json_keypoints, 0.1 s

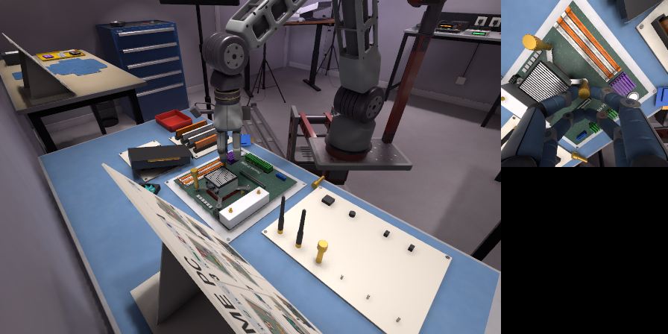R 605 -427 78, 1 0 -100, -100 -2 -1, 12, tips 18 -14 146, 18 14 146, -18 6 143, -18 -5 143. Base. Camera 1159 -365 439, -81 -1 -59, -1 100 -1
{"arm": {"points": [604.2, -426.5, 198.1, 621.0, -426.8, 78.2, 589.5, -427.4, 77.9], "thumb": [18.2, -13.8, 146.2], "index": [18.4, 13.8, 146.4], "middle": [-18.4, 6.3, 143.0], "ring": [-18.4, -5.2, 143.2]}, "base": [0.0, 0.0, 0.000]}

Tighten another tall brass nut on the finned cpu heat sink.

{"arm": {"points": [613.0, -428.3, 199.0, 622.9, -433.6, 79.1, 605.1, -424.6, 78.9], "thumb": [18.5, -1.5, 140.9], "index": [18.4, -4.2, 138.5], "middle": [-18.4, -1.7, 139.1], "ring": [-18.4, 4.3, 138.3]}}
